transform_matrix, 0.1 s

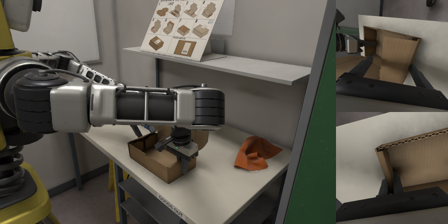R 468 -164 25, 10 0 -99, -3 100 -1, 9. L 455 39 93, 10 -65 -75, 4 76 -65, 100. Base. Camera -51 -666 550, 61 69 -39, 75 -66 0
right matrix: -0.994 -0.033 0.104 0.468 -0.033 0.999 -0.003 -0.164 -0.104 -0.006 -0.995 0.025; gripper: 0.009
left matrix: -0.995 0.035 0.096 0.455 -0.037 0.758 -0.652 0.039 -0.096 -0.652 -0.752 0.093; gripper: 0.100
base: 0.000 0.000 0.000

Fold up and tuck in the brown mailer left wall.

right matrix: -0.994 -0.037 0.101 0.467 -0.037 0.999 0.004 -0.161 -0.101 0.000 -0.995 0.023; gripper: 0.000
left matrix: -0.995 0.040 0.094 0.456 -0.035 0.734 -0.678 0.038 -0.096 -0.678 -0.729 0.093; gripper: 0.075
